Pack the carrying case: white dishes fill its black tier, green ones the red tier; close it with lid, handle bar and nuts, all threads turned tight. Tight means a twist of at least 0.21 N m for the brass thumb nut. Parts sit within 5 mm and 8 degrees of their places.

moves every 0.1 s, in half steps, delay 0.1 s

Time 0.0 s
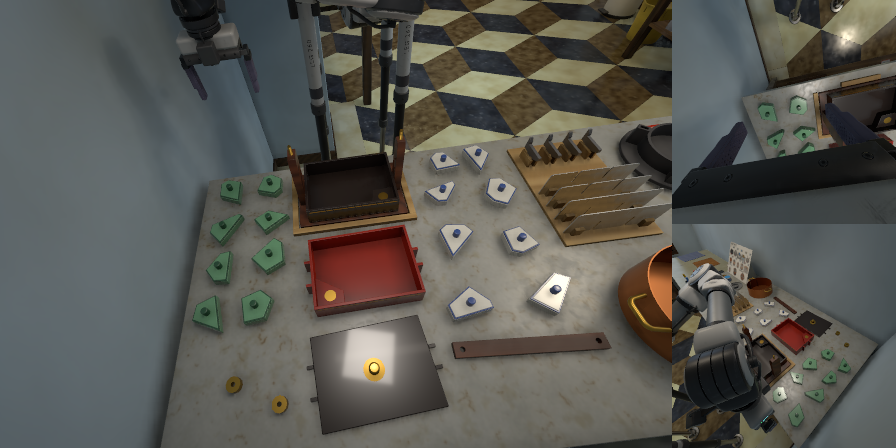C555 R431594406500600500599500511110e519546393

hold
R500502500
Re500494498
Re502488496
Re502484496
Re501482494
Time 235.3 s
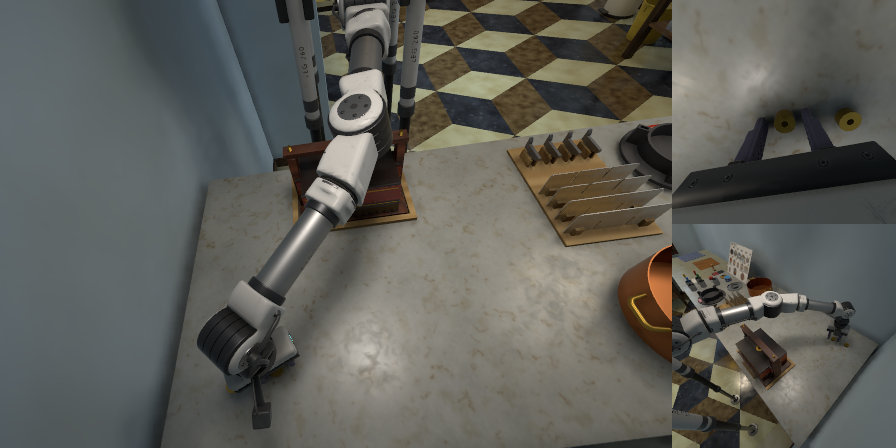C555 R458655272500600500414500450046e502578349

R500500500500500500462
hold
hold
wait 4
R500476500
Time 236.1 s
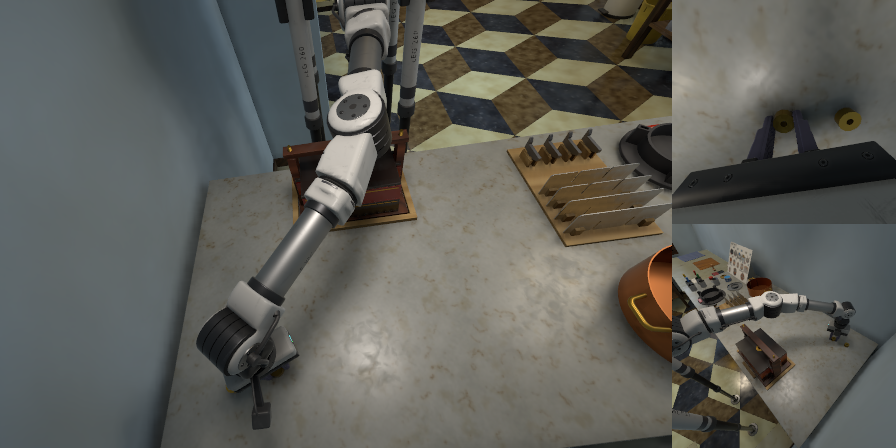C555 R458655272500600500414500450026e502578349

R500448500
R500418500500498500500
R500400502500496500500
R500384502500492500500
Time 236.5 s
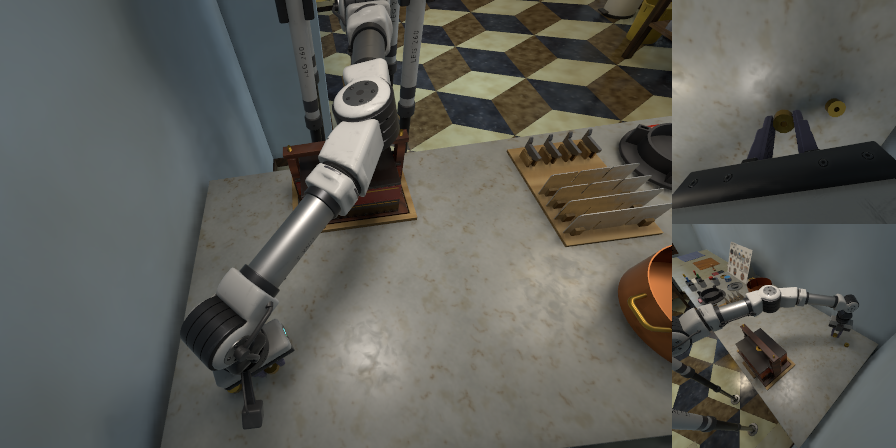C555 R458643272500600499414500449026e505573349

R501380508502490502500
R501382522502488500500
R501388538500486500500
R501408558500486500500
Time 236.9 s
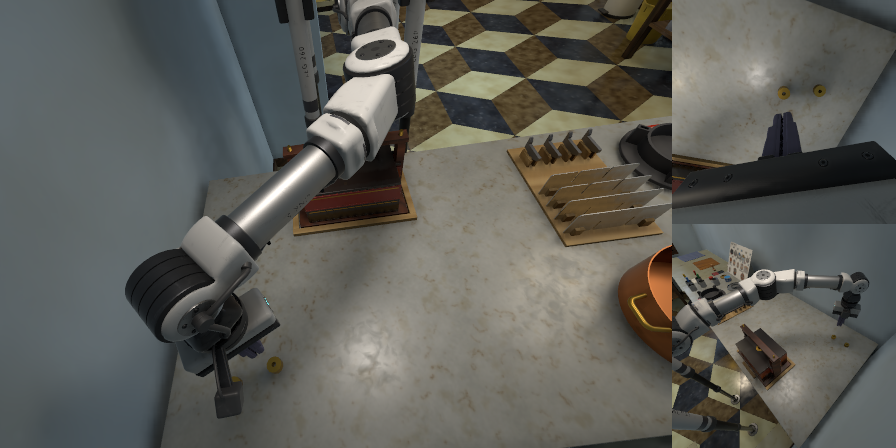C555 R458618276500600500418500442000e509560349

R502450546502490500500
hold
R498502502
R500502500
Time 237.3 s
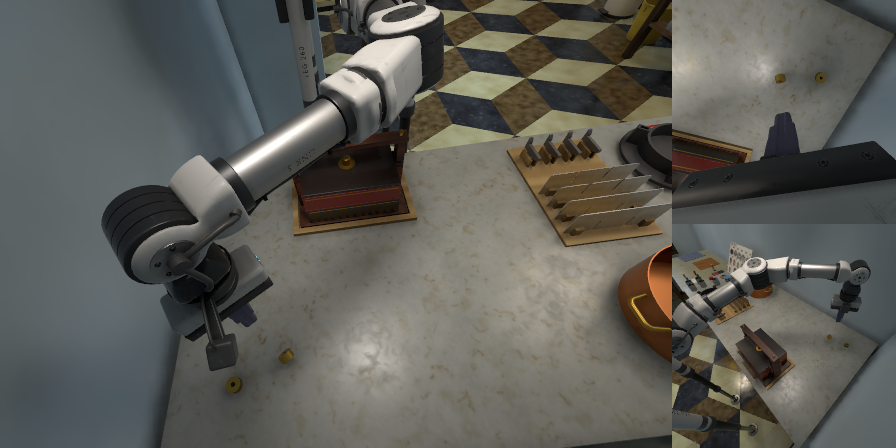C555 R458609283500600500422500438000e518551351

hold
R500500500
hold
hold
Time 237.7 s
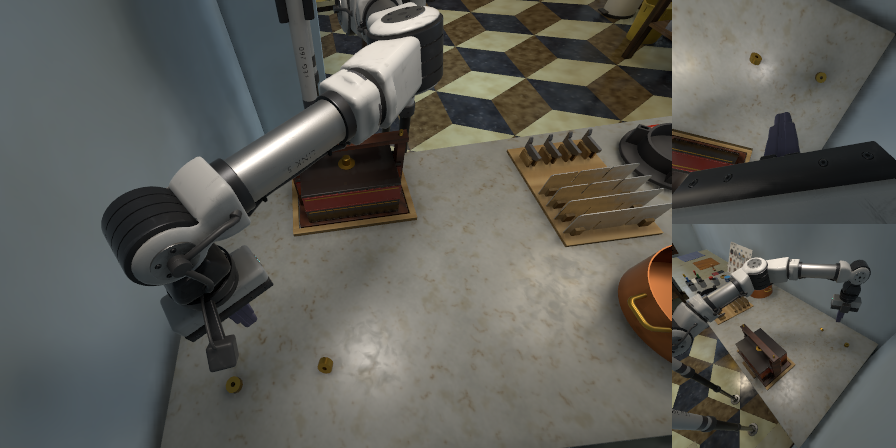C555 R458609283500600500422500438000e518551351

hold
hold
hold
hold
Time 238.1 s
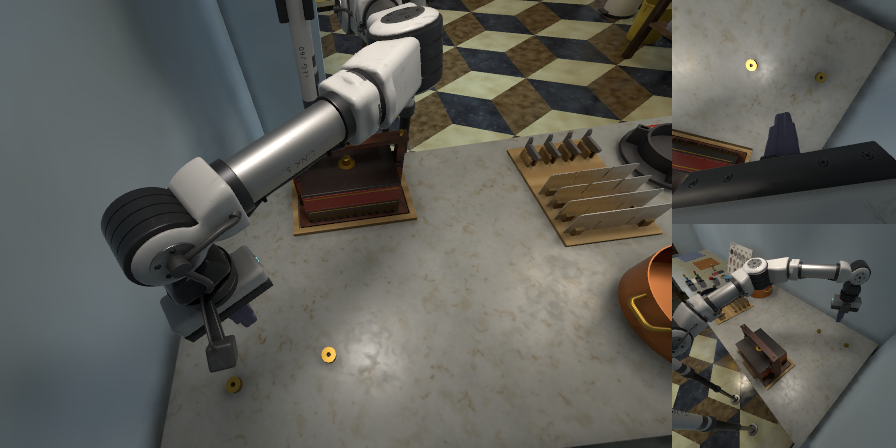C555 R458609283500600500422500438000e517551351

R522502495
R547506490500496500510
R569516486500490500509
R579530485500484500534
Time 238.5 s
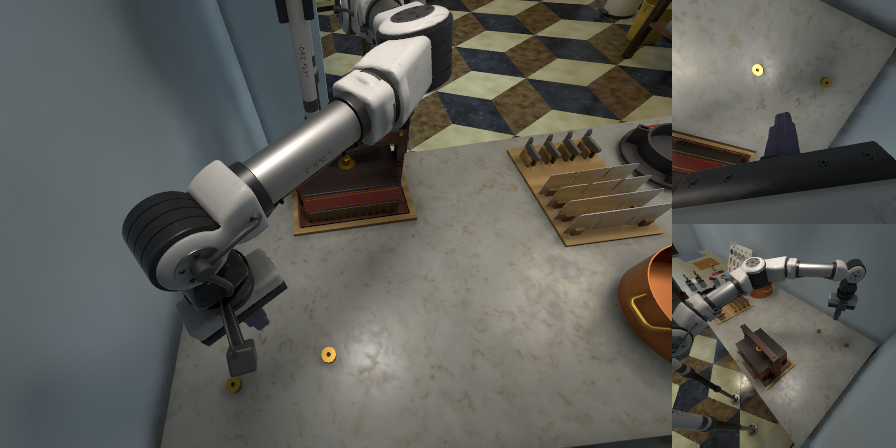C555 R465610281500600500423500436000e521551351

R578556483500478500500
R571578485500474500538
R551590490500474500500
R531590492500478500500
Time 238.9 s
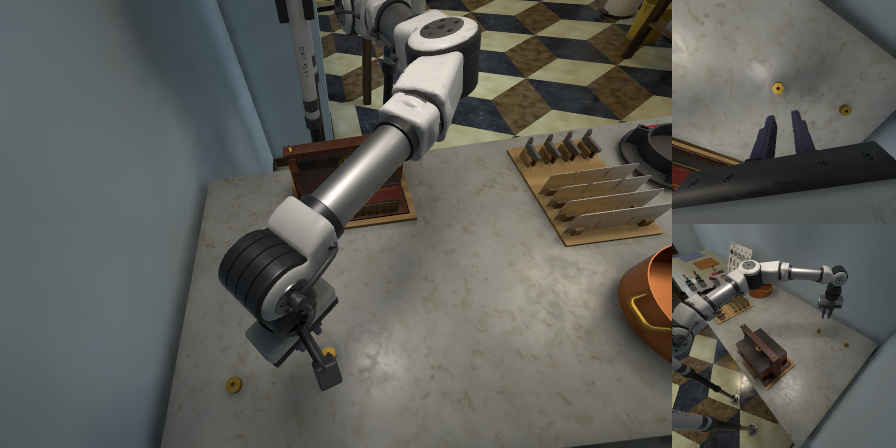C555 R479620278500600500433500426022e530556352

R514580496500484500500
R506566497500488500500
R502552500
R500540500498498500500
